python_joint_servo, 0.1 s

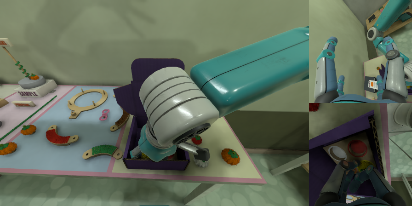R joints 66 18 -94 111 43 -78 -1, 303 2 809, 25 12 -96, -42 91 1, 39, tips 0 -10 123, -17 0 79, 0 43 123, -32 0 123. L joints 69 44 -30 134 -105 61 -60, 342 -7 1260, 26 -89 -38, -96 -28 1, 126, tips 0 73 123, 73 0 123, 0 -73 123, -73 0 123. Torso joints 493. Base. Head 0 40. Camera 161 0 1096, 76 0 -64, 0 -100 0
right.servo_j([1.145, 0.314, -1.640, 1.931, 0.750, -1.355, -0.019])
right.gripper.move(0.039)
right.move_thumb(0.000, -0.010, 0.123)
right.move_index(-0.017, 0.000, 0.079)
right.move_middle(0.000, 0.043, 0.123)
right.move_ring(-0.032, 0.000, 0.123)
left.servo_j([1.207, 0.759, -0.525, 2.341, -1.825, 1.073, -1.047])
left.gripper.move(0.126)
left.move_thumb(0.000, 0.073, 0.123)
left.move_index(0.073, 0.000, 0.123)
left.move_middle(0.000, -0.073, 0.123)
left.move_ring(-0.073, 0.000, 0.123)
torso.move(0.493)
base.move(0.000, 0.000, 0.000)
head.move(0.001, 0.700)

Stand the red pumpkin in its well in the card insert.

right.servo_j([1.152, 0.317, -1.633, 1.943, 0.758, -1.364, -0.016])
right.move_ring(-0.031, 0.000, 0.123)
head.move(0.001, 0.698)
